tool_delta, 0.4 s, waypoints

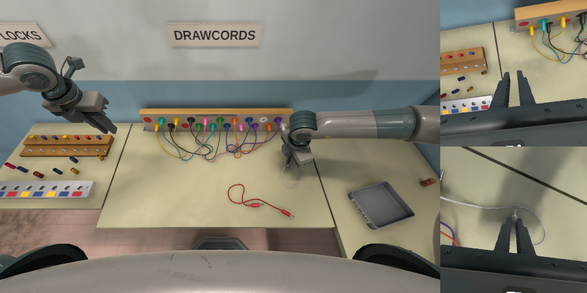R 286 639 343, 20 98 6, 26 0 -97, 12. L -367 458 375, 0 98 20, 100 0 0, 17. Base. Head 0 56. Camera 664, 0 83 56, 100 0 0

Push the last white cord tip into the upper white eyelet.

R493461431512499441488 L500500500 B500500500
